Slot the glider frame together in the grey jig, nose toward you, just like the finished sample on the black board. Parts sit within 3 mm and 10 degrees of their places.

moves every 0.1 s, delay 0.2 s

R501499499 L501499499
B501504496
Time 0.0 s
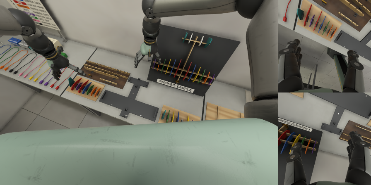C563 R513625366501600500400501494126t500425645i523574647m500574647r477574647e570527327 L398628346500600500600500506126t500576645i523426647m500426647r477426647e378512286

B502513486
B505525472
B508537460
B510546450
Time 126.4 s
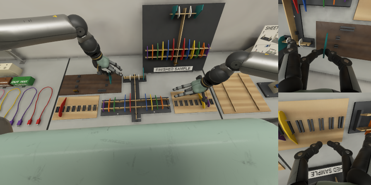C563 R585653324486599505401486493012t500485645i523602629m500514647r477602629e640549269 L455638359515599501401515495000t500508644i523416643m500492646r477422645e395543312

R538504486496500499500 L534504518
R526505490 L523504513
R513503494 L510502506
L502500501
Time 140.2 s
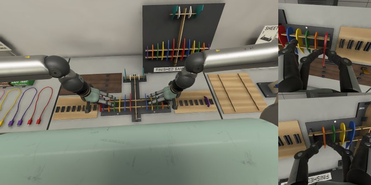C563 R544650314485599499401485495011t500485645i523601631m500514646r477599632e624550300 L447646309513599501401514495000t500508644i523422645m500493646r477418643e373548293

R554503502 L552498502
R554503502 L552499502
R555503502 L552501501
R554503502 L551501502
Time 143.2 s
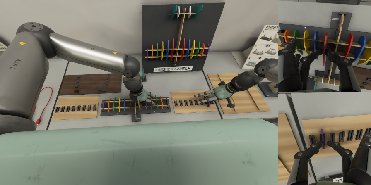C563 R614659317486599498401486494011t500485645i523601631m500514646r477599632e643550258 L501652312515599502401515494000t500508644i523422645m500493646r477421645e423555322

R499505499 L500505499
R499504499 L499504499
R499502499 L499504499
R499501499 L499505499
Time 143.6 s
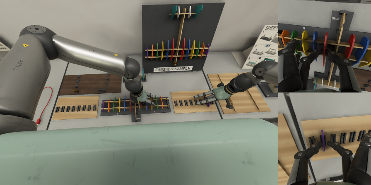C563 R614662317486599498401486494011t500485645i523601631m500514646r477599632e642551259 L501654312515599502401515494000t500508644i523422645m500493646r477421645e423557322

L499505499
R499500499 L499504499
hold
hold
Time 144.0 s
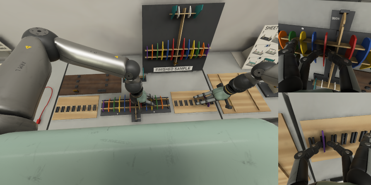C563 R614663317486599498401486494011t500485645i523601631m500514646r477599632e642551259 L501656312515599502401515494000t500508644i523422645m500493646r477421645e423558322

R500499500i500502498r500504497 L499499499t500482491m500530482r500501500
R501499500t500504500m500496500 Lt500492496m500515493
Rm500495500 Lt500501500m500501500r500499500
Rt500504500i500502498 Lm500499500r500499500
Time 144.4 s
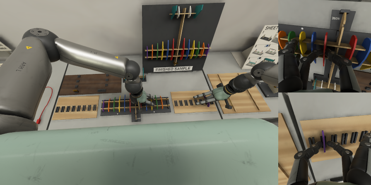C563 R614663317486599498401486494010t500485645i523601631m500513646r477601630e642551259 L501656312515599502401515494000t500508645i523422645m500493647r477422645e423558322

Rt500504500m500495500
Rt500504500m500495500 Lt500500499m500500499
Rt500504500m500495500 Lt500502499m500499499
R499497499t500507497i500501499m500489495r500498502 L499498499t500506500i500495498m500495499r500496498
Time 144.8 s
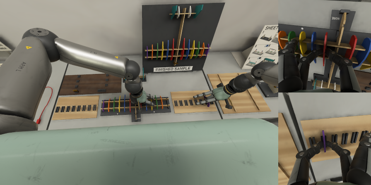C563 R614663317486599498401486494001t500489645i523600631m500509647r477603629e642551259 L501656312515599502401515494002t500510645i523422645m500491647r477421645e423558322

R498490499t500514493i500498501m500477487r500495504 L499489499t500511500i500487493m500490499r500488493
R495483499t500520488i500495504m500469479r500494505 L497481500t500512501i500486492m500489500r500486492
R482483498i500494505r500494505 L485484502t500512500i500487491m500489500r500487491
R467486497t500520489i500495503m500469480r500494505 L471491505501500501500t500510500i500488491m500491500r500490492e475489495
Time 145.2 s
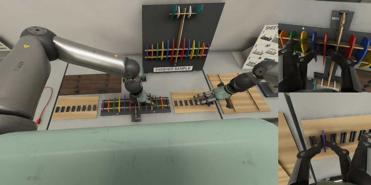C563 R613659317486599499401486494000t500491644i523596635m500507646r477598633e643550257 L501652312515599502401515494018t500518645i523412640m500483646r477411640e422555322

R456488497i500497502r500494505 L458496508502500501500i500491493m500494500r500492493e464488491
R450490497i500498502r500493505e497498522 L450497510503500501500i500493495r500490492
R448491497i500494503e494495528 L447498510
R448491497i500496502e491495533 L448499511502500501500i500498498
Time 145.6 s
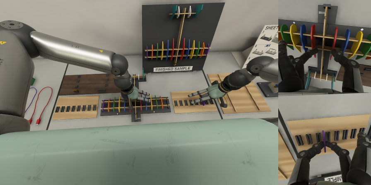C563 R596654317487599498401487494000t500492644i523591639m500507646r477592638e642550262 L484649316513599505401514495035t500528645i523400631m500474646r477403634e407550318

R449494495i500499500r500498501e489498535 L448501510503500502500
R449494496r500497502e485497540 L448501511503500502500r500498498
R449494496 L449501510503500501500
R448495497 L448501511503500501500i500499500
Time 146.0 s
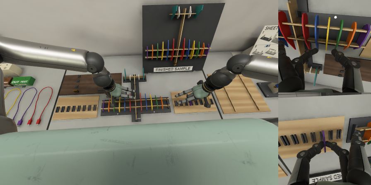C563 R574651316487599498401487494000t500492644i523583644m500507646r477588641e637548278 L462650321512599508401512495037t500528645i523398629m500474646r477398630e387548306

R448496496 L447502510503500501500
R450498496 L447502511503499501500
R461500496r500501499e473499536 L448502511502499502500
R473502497e479500525 L448503511502500502500
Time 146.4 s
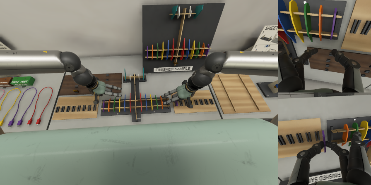C563 R552650314487599499401487494000t500492644i523583644m500507646r477586642e626549297 L439651326511599513401511495037t500528645i523397629m500474646r477399631e371548290

R487502499 L450503510503500501500
Rr500498501 L450502510503500501500
R501499499r500496502 L449502511503500502500
L450503511503500502500e490499478
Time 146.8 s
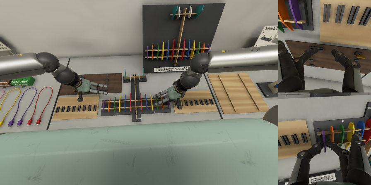C563 R545651314487599499401487494000t500492644i523583644m500507646r477586641e620549304 L416653331509598516401510496037t500528645i523397629m500474646r477399631e362548275

L450504510503500502500e492499480
Rr500497501 L451505510503499501500e494501483
L462505507502499501500
Rr500497501 L474505505502500501500
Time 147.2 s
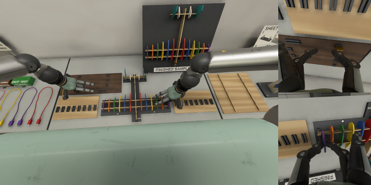C563 R545651314487599499401487494000t500492644i523583644m500507646r477582643e621549304 L394655337507598520400508496037t500528645i523397629m500474646r477399631e357548265

Rr500497501 L487503502
hold
hold
hold
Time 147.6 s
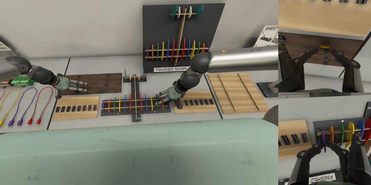C563 R545651314487599499401487494000t500492644i523583644m500507646r477579645e621549304 L387656338506597522400507496037t500528645i523397629m500474646r477399631e357549263

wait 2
R502500499 L502499499
hold
L502499499
hold
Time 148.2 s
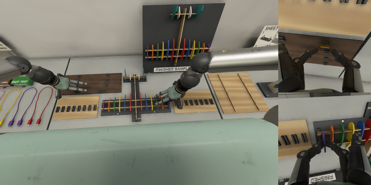C563 R545651314487599499401487494000t500492644i523583644m500507646r477578645e621549304 L387656338506597522400507496037t500528645i523397629m500474646r477399631e357549263

hold
hold
R501500499500500501500 L500500500
R502502499501500502500 L500502500
R502504500 L501504500
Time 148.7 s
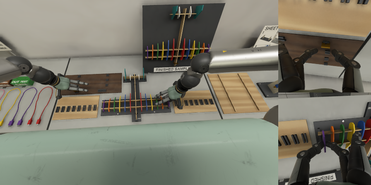C563 R545651314486599499401486494000t500492644i523583644m500507646r477578645e621549303 L387656338506597522400507496037t500528645i523397629m500474646r477399631e357549263

R501504499 L501505499
R500505499 L500504499
R500505499 L500504499
R500505499 L500505499
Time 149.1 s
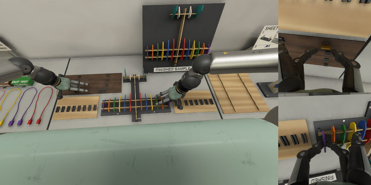C563 R546653314485599499401485494000t500492644i523583644m500507646r477578645e622551302 L387659338506597521400507496037t500528645i523397629m500474646r477399631e357550264

R501505499 L500505499
R501505499 L501504500
R501505499 L501503500
R500506499 L500502499
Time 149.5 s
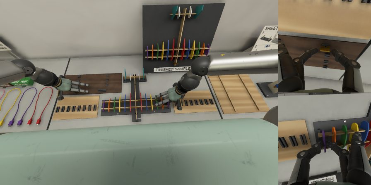C563 R546655314485599499401485494000t500492644i523583644m500507646r477578645e622552302 L387661338506597521400507496037t500528645i523397629m500474646r477399631e358550265

R500505499 L500502499
R501504499
R501503499 L501500499
hold
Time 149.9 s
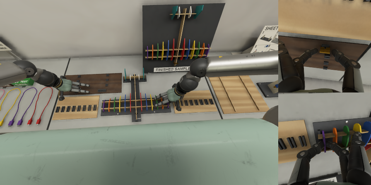C563 R546658314485599499401485494000t500492644i523583644m500507646r477578645e621553303 L387663338506597522400507496037t500528645i523397629m500474646r477399631e358551266

hold
Rt500519490m500468479
Rt500515493i500504497m500475486 Lt500499500m500501500r500498498
R500500499t500505498i500502499m500491496 L500499499t500496500m500504500
R500499499t500499500i500501500m500500501 L499499499
Rm500501500 Lt500496500m500504500
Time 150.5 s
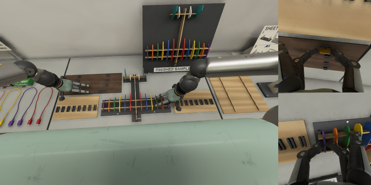C563 R546658314485599499401485494000t500491644i523583644m500507646r477578645e621553303 L387663338506597522400507496035t500527645i523397629m500475646r477400631e358551266

Rt500499500 Lt500496500m500504500
Rm500500499 Lt500500501m500500501
Rt500497500i500503498m500503499r500504498 L501498499t500496499i500501501m500505499r500498499
Rt500495499m500505499 L502491499t500491498i500504503m500513496r500501501
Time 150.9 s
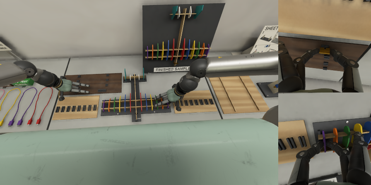C563 R545658314485599499401485494002t500489644i523584643m500509647r477578645e621553303 L387663338506597522400507496027t500524645i523397629m500479646r477400631e358551265

R501498499i500502499r500504498 L505483498t500486495i500507506m500520492r500505504
R502489499t500497500i500507495m500503500r500509495 L517482492i500506505m500518493r500506505
R505479499t500499501i500511493r500512493 L531485487i500506505r500506505
R516475496i500510492r500512492 L541488483t500488496i500506505r500506505e502496507
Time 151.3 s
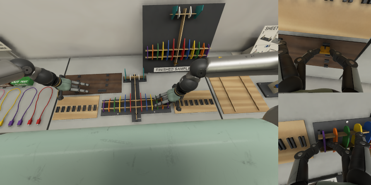C563 R546656314485599499401485494010t500485644i523588641m500513646r477583642e622553302 L390657337506597522400507496022t500521644i523403634m500481646r477403634e357550263

R529476494t500500501i500508494r500510493 L546490481i500507505r500506504e503495512
R541478493499500499500r500508494 L549490479m500518493
R546480492 L549492478r500504502
R537488493i500504497r500504497 L548493480i500503502r500505503
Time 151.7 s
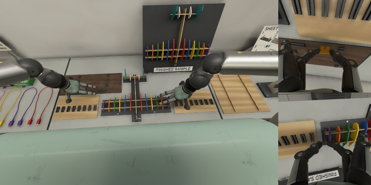C563 R557646312485599499401485494011t500485645i523595636m500514646r477597633e632547289 L409653329506597522400507496022t500521644i523410639m500481646r477410639e358548267

R526496495i500504497r500503498 L548494480r500506503e515498532
R514499498500500499500i500504497r500503498 L547495480r500506503
Ri500504496 L547495480
Ri500504496 L548495479m500518494r500505502
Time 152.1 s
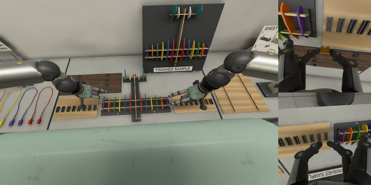C563 R569643310486599499401485494011t500485645i523598633m500514646r477602630e638547276 L430651321506597522400507496022t500521644i523413641m500481646r477417643e364548280

L548495479e537500548
L548495479e545499550
L547496479e553500548
L549497479t500489497m500516494r500501501
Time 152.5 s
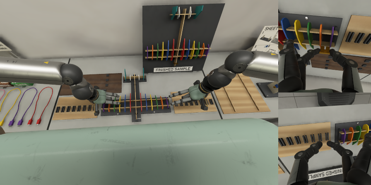C563 R569643310486599499401486494011t500485645i523602630m500514646r477602629e638547276 L451649312506597522400507496022t500521644i523413641m500481646r477421644e380549300

L549497480t500490497
L548498479m500515495e576492536
L547500479m500514495e580487529
L547501479t500491497m500513495e582486519
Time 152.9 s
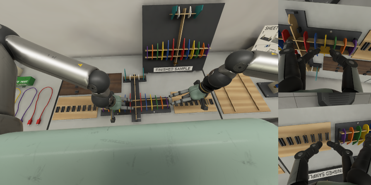C563 R569643310486599499401486494011t500485645i523602629m500514646r477602629e638547276 L473648303506597521400507496022t500522645i523413641m500481646r477422645e410548319

L544503480e571494509
L534504485e551502504
L522506489m500513496e534501500
L510505494e518497499
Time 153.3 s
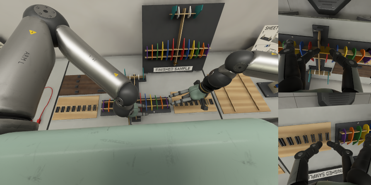C563 R569643310486599499401486494011t500485645i523602629m500514646r477602629e637547276 L491649295506597522400507496023t500522645i523413641m500481646r477422645e440545324

Le504499500
hold
hold
L500499499
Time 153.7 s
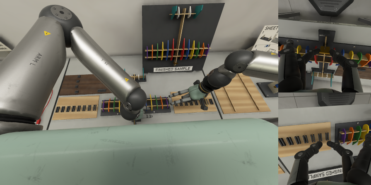C563 R569643310486599499401486494011t500485645i523602629m500514646r477602629e638547276 L494651294506598521400507496023t500522644i523413641m500481646r477422645e446545324

Lt500492498m500512496
L499499499
R498499500 L498499499
hold
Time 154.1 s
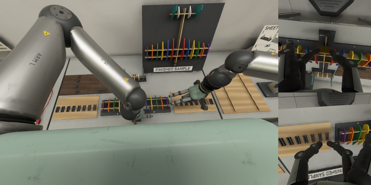C563 R569643310486599499401486494011t500485645i523602629m500514646r477602629e638547276 L494651294506598521400507496023t500522645i523413641m500481646r477422645e445545324

R499499499 Lt500493498m500511496
L499500499
Lm500510497
L500501499499500500500t500494498
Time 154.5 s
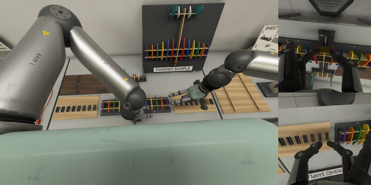C563 R569643310486599499401486494011t500485645i523602629m500514646r477602629e638547276 L494651294506598521400507496023t500522645i523413641m500481646r477422645e445545324

L500502499498500501500
L500503499498500501500
L500504499
L499505499
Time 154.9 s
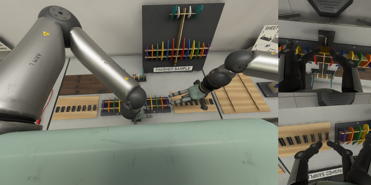C563 R569643310486599499401486494011t500485645i523602629m500514646r477602629e638547276 L494652294505598519400506496023t500522645i523413641m500481646r477422645e445545324

L499505499
L499505499
L499505499
L499505499
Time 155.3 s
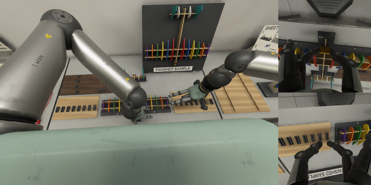C563 R569643310486599499401486494011t500485645i523602629m500514646r477602629e638547276 L494654294505598519400506496023t500522645i523413641m500481646r477422645e445548324

L499505499
L499505499
L499505498
L499504498
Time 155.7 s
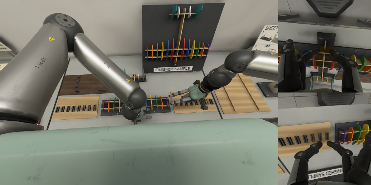C563 R569643310486599499401486494011t500485645i523602629m500514646r477602629e638547276 L494657294505598519400506496023t500522645i523413641m500481646r477422645e445550324

L499503499
hold
hold
R508494499t500499500m500501501 L499500499m500509497
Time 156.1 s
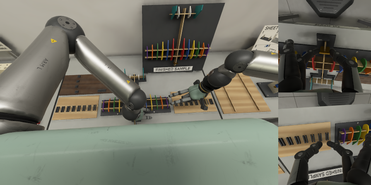C563 R569643310486599499401486494011t500485645i523602629m500514646r477602629e638547276 L494658294505598519400506496023t500522645i523413641m500481646r477422645e445551324

R516491500t500495500m500505501 Lt500497499m500504499
R517497500t500492500m500508500 Lt500501500m500500501
R513505500t500489500m500510500 Lm500499500
R507506499t500488500m500511500 Lt500501500
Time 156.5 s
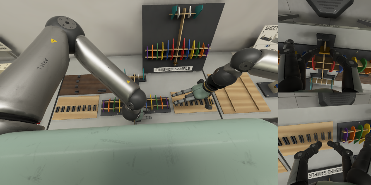C563 R574641311486599499401486494018t500481645i523602629m500518647r477602629e640547271 L494658294505598519400506496024t500522645i523413641m500480647r477422645e444551324

Rt500488500m500512500 Lt500501500m500499499
R499499499t500488500m500512500 L499499499t500502500m500498500
Rt500487500m500512500 L499497499t500506500i500497498m500494500r500496498
Rt500487500m500512500 L499489499t500509500i500492494m500491500r500486492
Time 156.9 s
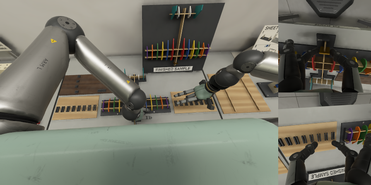C563 R576643310486599498401486494045t500468645i523602629m500531647r477602629e640548269 L494658294505598519400506496028t500524645i523413641m500478647r477422645e444551324

L497482500t500511500m500489500r500485491
L484483501499500499500t500512500i500492494m500489500r500485491
L469487502498500499500t500513500i500491493m500489500r500488491
L456489504497500499500t500511500i500492494m500490500r500491493e443486496
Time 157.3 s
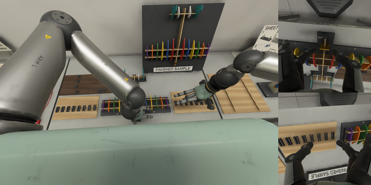C563 R576643311486599499401486494067t500457645i523602629m500542647r477602629e640548269 L491652294505598518400506496049t500534645i523405636m500467647r477407637e439546324

L449490505497500499500r500494495e428486488
L447491504497500498500e418489478
L448492503497500498500i500498498e418491468
L454492504497500499500e429491464
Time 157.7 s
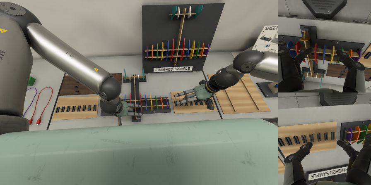C563 R576643310486599499401486494069t500456645i523602629m500543647r477602629e640548269 L471649296508599514400508495068t500544645i523399631m500458647r477398630e410541319

L462493503497500499500e434509458
L463495503497500499500e432529447
L455495504497500499500e435524436
L447493505497500499500e445506430
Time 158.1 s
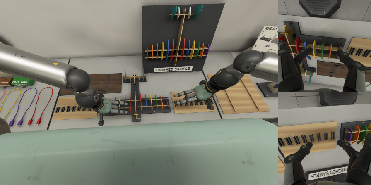C563 R576643310486599499401486494069t500456645i523602629m500543647r477602629e640548269 L452645298510599510401510495069t500544645i523399631m500458647r477398629e378545299

L446493505497500499500e458498430
L447495505497500499500e468499435
L447495505497500499500e477500441
L450496504497500499500e486501451
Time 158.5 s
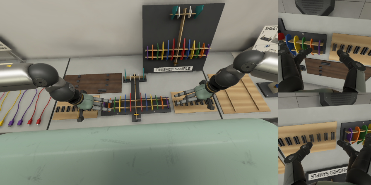C563 R576643311486599499401486494069t500456645i523602629m500543647r477602629e641548269 L430643301512599505401512495069t500544645i523399631m500458647r477398629e359546269

L461499503498500499500e492502467
L474501502
L487501501499500500500
hold
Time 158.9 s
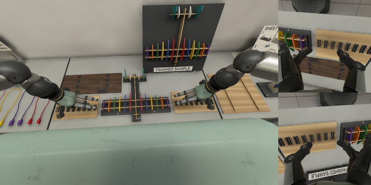C563 R576643311486599499401486494069t500456645i523602629m500543647r477602629e641548269 L412642303514599502401514495069t500544645i523399631m500458647r477398629e354547252

hold
hold
R490497507t500502500m500498500 L500500499
R479494517499500500500t500505500m500495500e487492535 Le500501502
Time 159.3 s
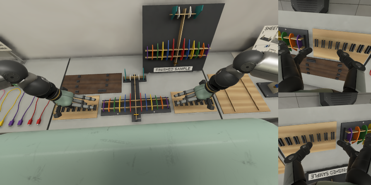C563 R576643311486599499401486494069t500456645i523602629m500543647r477602629e641548269 L411642303514599501401514495069t500544645i523399631m500458647r477398629e354547251

R469494526498500500500t500509500m500491500e479489549
R464496533498500499500t500511500m500489500e472489556
R461497534498500500500t500512500m500488500
R460497533498500500500t500512500m500488500
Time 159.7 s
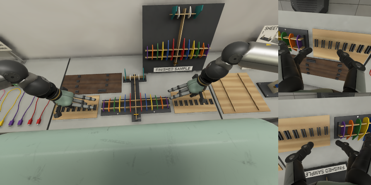C563 R564641322487599496401487494054t500463645i523602629m500535647r477602629e632544288 L411642303514599501401514495069t500544645i523399631m500458647r477398629e354548251

R461498533t500512500m500488500
R462498533499500500500t500512500m500488500
R461498534498500501500t500510500m500492500
R461499535498500500500t500507498i500499501m500490497r500499501e457498534
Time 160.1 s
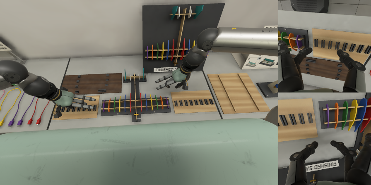C563 R547640337487599493401487495027t500476645i523602629m500521647r477602629e616542308 L411643302514599501401514495069t500544645i523399631m500458647r477398629e354548251

R460499535499500500500t500502500i500501500m500498500r500500499e453497531 Le500498502
R461499534499500500500t500503500m500498500
R462500533499499500500t500507498i500499501m500492497r500499501
R462501534499500500500t500501500i500499500m500499500r500501499
